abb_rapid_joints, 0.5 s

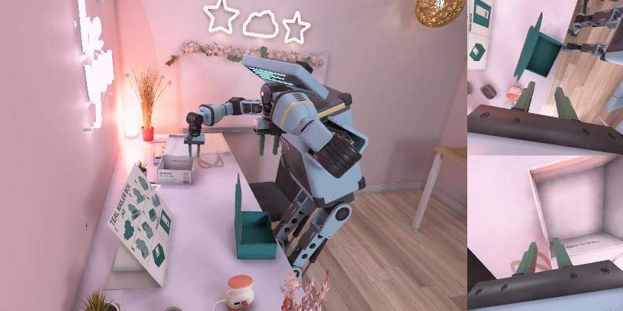R joints 90 63 -76 98 79 -85 -44, 491 -392 123, 1 0 -100, 98 -21 1, 32. L joints 138 60 -77 130 124 -108 -13, 312 253 410, 0 0 -100, -100 -1 0, 40. Torso joints 443. Base. Camera 700 1215 839, -24 -88 -40, -97 24 5
T_ROB_R: MoveAbsJ [90.4,63.2,-75.9,97.6,79.2,-85.4,-44.1], vmax, fine, tool0;
T_ROB_R: g_MoveTo 31.9;
T_ROB_L: MoveAbsJ [138.5,60.4,-77.0,129.5,124.3,-107.7,-13.3], vmax, fine, tool0;
T_ROB_L: g_MoveTo 40.5;
Set_torso [443.1];
Set_base [0.0,0.0,0.0];

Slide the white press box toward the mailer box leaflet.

T_ROB_R: MoveAbsJ [89.1,62.7,-76.3,96.8,78.4,-83.8,-44.3], vmax, fine, tool0;
Set_base [0.1,0.1,0.0];
